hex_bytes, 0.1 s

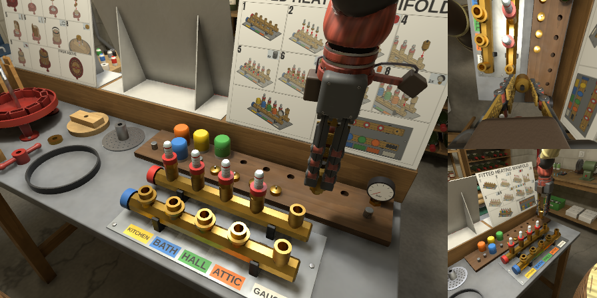R 159 317 362, 1 100 1, 35 -1 94, 34. Base. Camera 1322, -1 60 80, 100 2 0

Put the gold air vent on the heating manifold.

8697968127FC80469AD4E800800800
